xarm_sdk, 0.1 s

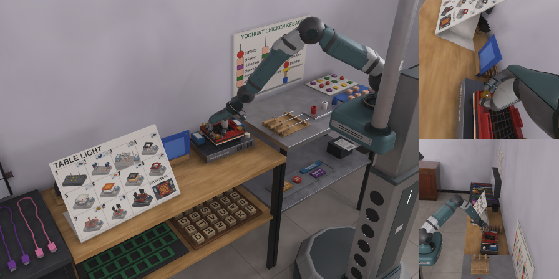R 496 475 119, 7 -2 -100, 62 78 3, 21, tips 16 32 125, 24 65 126, 7 71 125. Base. Camera -706 1293 1033, 71 -45 -54, -56 -83 -3
arm.set_servo_cartesian([495.6, 475.1, 119.2, 178.1, 3.8, 141.2])
arm.set_gripper_position(185)
arm.move_thumb(15.8, 31.9, 125.0)
arm.move_index(24.1, 64.7, 125.7)
arm.move_middle(6.9, 70.8, 125.2)
base.move(0.0, 0.0, 0.0)

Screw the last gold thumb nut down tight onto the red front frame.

arm.set_servo_cartesian([495.9, 476.2, 119.2, 178.2, -2.3, 133.2])
arm.set_gripper_position(52)
arm.move_thumb(15.9, 38.7, 122.6)
arm.move_index(23.6, 60.7, 124.6)
arm.move_middle(6.4, 67.8, 124.6)
